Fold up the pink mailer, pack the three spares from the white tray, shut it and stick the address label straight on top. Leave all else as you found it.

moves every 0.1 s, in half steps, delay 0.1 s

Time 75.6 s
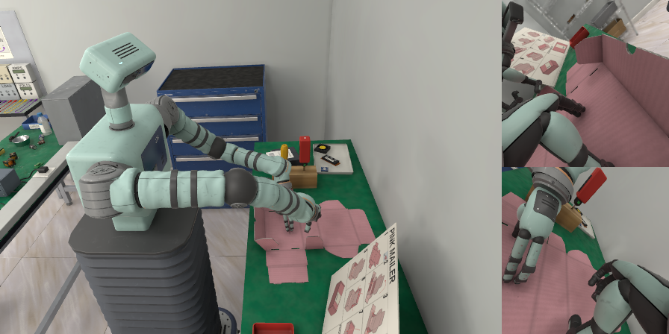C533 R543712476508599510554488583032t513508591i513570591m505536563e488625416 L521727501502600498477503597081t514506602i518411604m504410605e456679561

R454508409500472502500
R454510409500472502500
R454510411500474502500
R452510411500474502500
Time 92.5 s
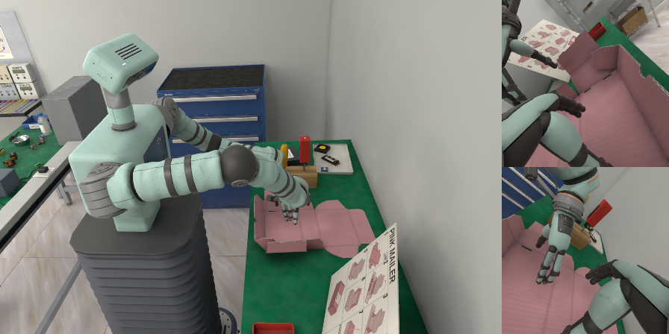C533 R535701479501600506547494588080t513489603i518589604m503589605e488607414 L518716504503600495457505590081t512507604i518411604m504411606e450679568

R563562509490532502500 L459446519488454492500t501503499
R543562505494522499500e486590549 L462466515490456492500t500502500e428522504
R524562498e488592514 L465482510492454491500e424534485
R512562490499504496500e488588502 L465494506494454491500e420540469
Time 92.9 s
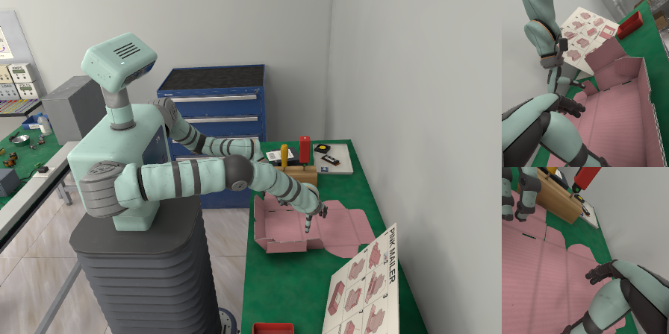C533 R547715481499600500563501578080t513489603i518589604m503589605e486624431 L510706509512599490430516570081t513511603i518411604m503411605e435681574

R505558485e485580496 L465502506494454489500
R500536478500502498500e494548487 L463506508496454489500
R498514474 L463510508496454489500
R497500470 L465510508496454489500
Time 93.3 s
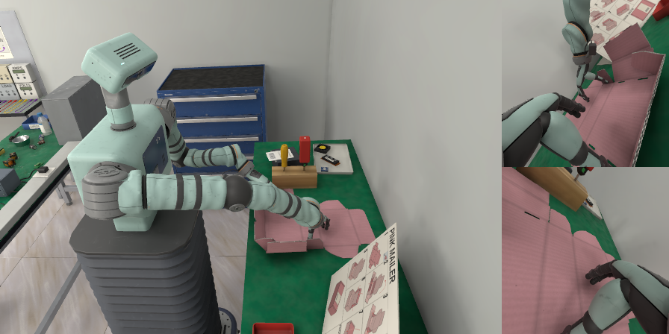C533 R548725477500600500564500577080t513490603i518589604m503589605e484638428 L502707511524597492411526537081t513510603i518411604m503411605e411692562

R496498466 L465512506496452489500
R499498462 L465512506496452489500
R499498460 L468508505498456490500e430504425
R497498458 L480504503501472494500e463498460
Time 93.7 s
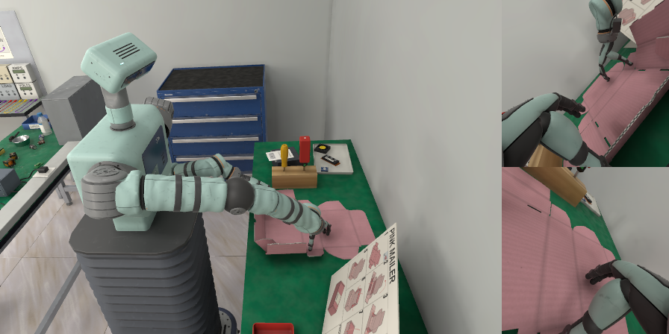C533 R548725469500600500564500577080t513490603i518589604m503589605e486635422 L495710514533594499406533503081t513510603i518411604m503411605e393695544

R495498460 L492500499e487500486
R498498464
R498498468
R497498472
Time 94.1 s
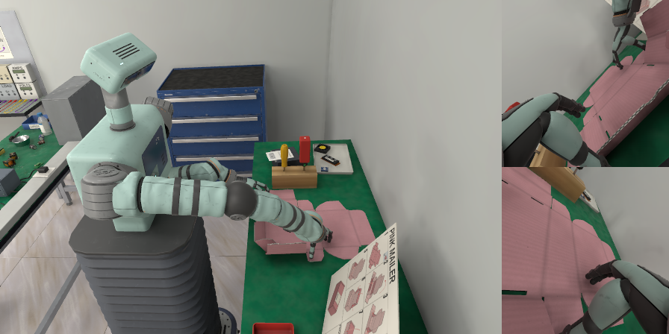C533 R548725462500600500564500577080t513490603i518589604m503589605e487634416 L495710514534594501406534500081t513510603i518411604m503411605e392695542

R494496479500498500500t499500499
R480488501500492500500t500499500
R466482524500486500500
R446488526500480500500
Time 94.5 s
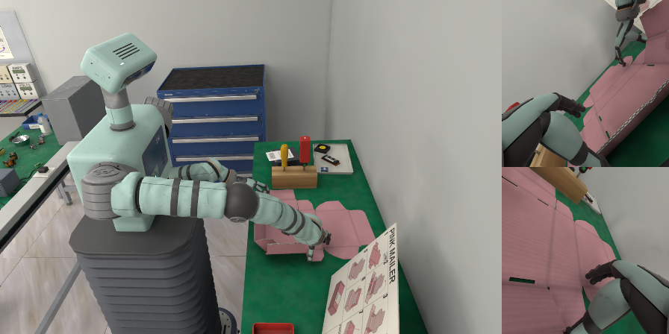C533 R545724460500600500561500579080t512489603i518589604m503589605e488631412 L495710514534594501406534500081t513510603i518411604m503411605e392695542

R429496514500476500500
R420500506500474502500t501501500
R419500504500474502500
R423504503500476502500
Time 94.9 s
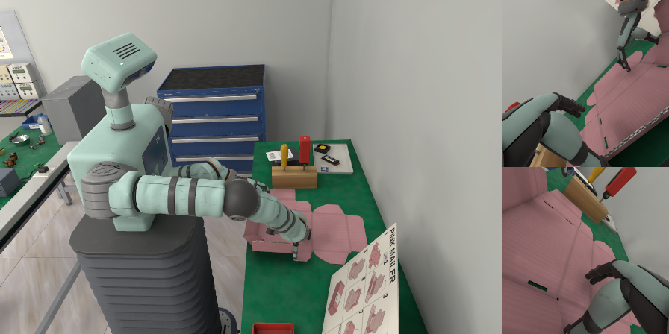C533 R528724464501600500543500590080t512490603i518589604m503589605e488625406 L495710514534594501406534500081t513510603i518411604m503411605e392695543

R432506504500478502500
R458512503
R484518501500496500500 L498498500
R496522499
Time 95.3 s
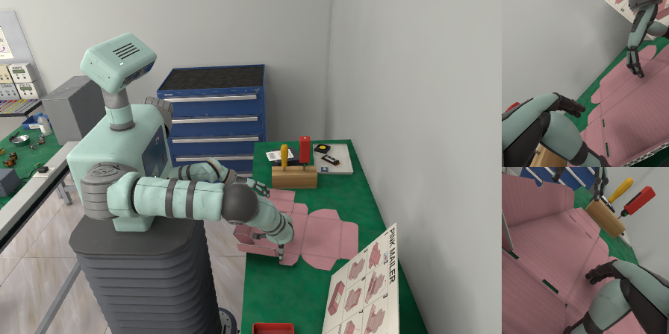C533 R519726465500600500534500594080t512489603i518589604m503589605e488626403 L495710514534594501406534500081t513510603i518411604m503411605e392695542

R498520498t502501500
R498520498t502502500
Rm500500502
Rt502503501
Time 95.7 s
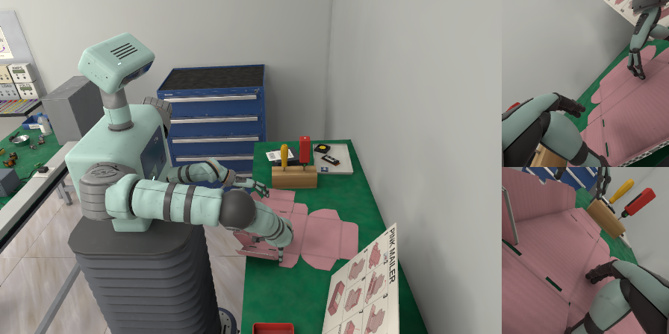C533 R519728465502600501534498594080t512490602i518589604m503590603e488629402 L494710514535594501406535500081t513510603i518411604m503411605e392695543

Rt502504502m500500503
Rt503505501m500500503
Rt503507501m500500503
Rt503507502 L504500501
